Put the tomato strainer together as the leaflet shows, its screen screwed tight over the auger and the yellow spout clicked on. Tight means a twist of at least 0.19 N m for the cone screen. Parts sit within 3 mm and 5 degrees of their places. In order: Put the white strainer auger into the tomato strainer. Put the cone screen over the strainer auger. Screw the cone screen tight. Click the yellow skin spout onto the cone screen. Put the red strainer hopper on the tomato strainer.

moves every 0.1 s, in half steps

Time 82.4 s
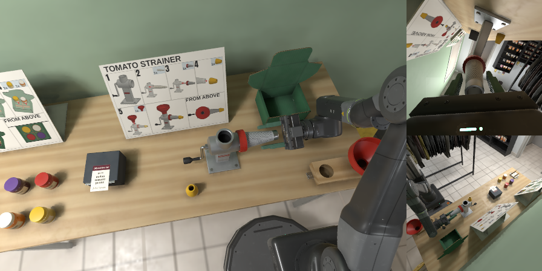C564 R541676331402500483516542411056e592587309

hold
R500498497500500500460
R500498497500500500460
R500500497500500500460
hold
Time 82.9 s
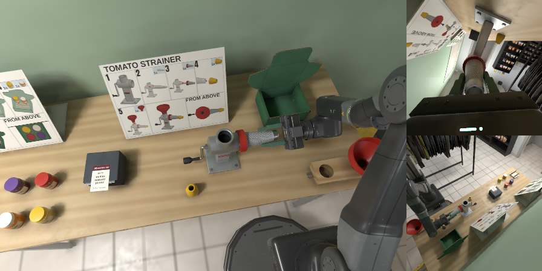C564 R541676331402500483516542411042e592587309

R500500497499500498460
R500500497499500498490
R500500497500500500490
R500500497500500500490
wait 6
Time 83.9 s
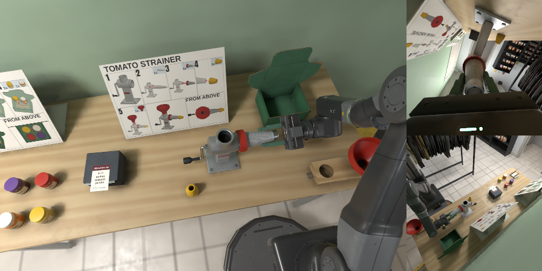C564 R541676331402500483516542410042e592587309

R499500498469500494500
R499500498437500489500
R499500498413500485500
R499500498401500482500
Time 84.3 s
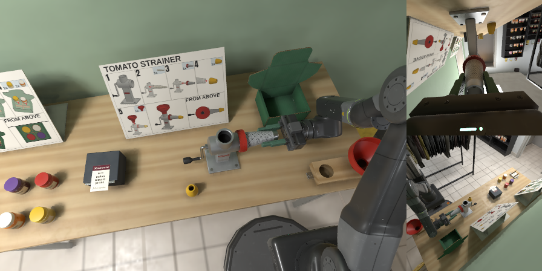C564 R541676331401499483517490402042e592587309

R499500498395500481500
R499500498393500481500
R499500498393500481500
R499500498395498481500
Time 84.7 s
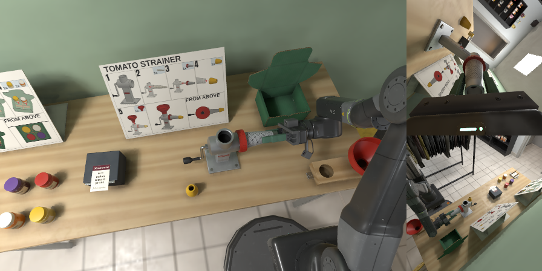C564 R541676331401499483511420441042e592587309

R499500498395498481500
R499500498393500481500
R499500498393500481500
R499500498398500481500
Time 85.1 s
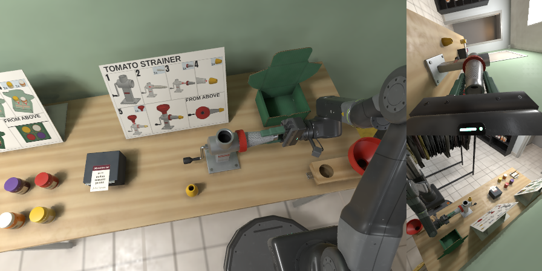C564 R541676331401499483498402518042e592587309

R499500498409500483500
R499500498422498486500
R499500498436498487500
R499500498444500488500
